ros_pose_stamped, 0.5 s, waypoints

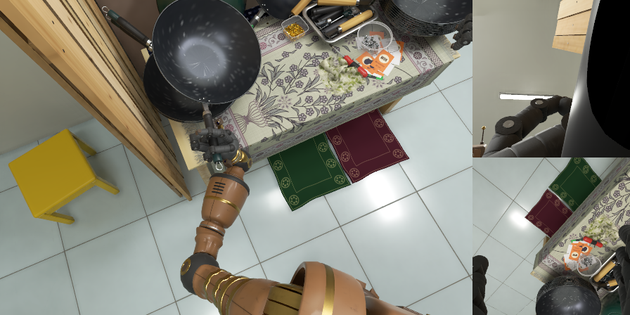R 667 38 980, 0 0 -100, 0 100 0, 126, tips 0 -75 145, 23 74 147, 0 74 147, -23 74 147. L 369 545 795, -10 32 94, -58 75 -32, 0, tips 0 15 139, 23 39 40, 0 7 144, -23 40 38. Camera 133 339 1495, 28 15 -95, 37 -93 -4
right_pose: {position: {x: 0.6670, y: 0.0376, z: 0.9796}, orientation: {x: -0.001, y: -1.000, z: 0.000, w: 0.001}}
right_gripper: {position: 0.1261}
right_thumb: {thumb_x: 0.0000, thumb_y: -0.0753, thumb_z: 0.1451}
right_index: {index_x: 0.0230, index_y: 0.0736, index_z: 0.1467}
right_middle: {middle_x: 0.0000, middle_y: 0.0736, middle_z: 0.1467}
right_ring: {ring_x: -0.0230, ring_y: 0.0736, ring_z: 0.1467}
left_pose: {position: {x: 0.3689, y: 0.5448, z: 0.7950}, orientation: {x: -0.172, y: 0.002, z: 0.312, w: 0.934}}
left_gripper: {position: 0.0000}
left_thumb: {thumb_x: 0.0000, thumb_y: 0.0150, thumb_z: 0.1386}
left_index: {index_x: 0.0230, index_y: 0.0394, index_z: 0.0403}
left_middle: {middle_x: 0.0000, middle_y: 0.0065, middle_z: 0.1438}
left_ring: {ring_x: -0.0230, ring_y: 0.0399, ring_z: 0.0385}

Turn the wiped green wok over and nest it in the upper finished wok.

right_pose: {position: {x: 0.6656, y: 0.0373, z: 0.9808}, orientation: {x: 0.000, y: -1.000, z: 0.000, w: 0.000}}
left_pose: {position: {x: 0.3534, y: 0.6004, z: 0.7922}, orientation: {x: -0.323, y: 0.027, z: 0.327, w: 0.887}}
left_thumb: {thumb_x: 0.0000, thumb_y: -0.0070, thumb_z: 0.1306}
left_index: {index_x: 0.0230, index_y: -0.0088, index_z: 0.0188}
left_middle: {middle_x: 0.0000, middle_y: -0.0007, middle_z: 0.0226}
left_ring: {ring_x: -0.0230, ring_y: -0.0135, ring_z: 0.0192}
